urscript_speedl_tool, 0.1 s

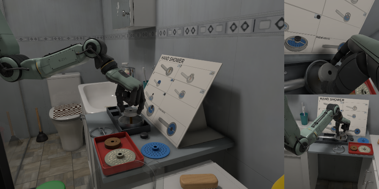R -50 260 695, 0 100 0, 94 0 -33, 30, tips 19 22 148, 19 89 150, 8 54 76, -14 52 67. Base. Camera 342, -1 28 96, 100 2 0

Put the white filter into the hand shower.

speedl(in_tool([0.000, 0.001, 0.067, 0.00, 0.00, 0.00]), a=5)
rq_move(221)
set_thumb([0.000, 0.000, 0.000])
set_index([0.000, 0.000, 0.000])
set_middle([0.000, 0.000, 0.000])
set_ring([0.000, 0.000, 0.000])
set_base([0.000, 0.000, 0.00])
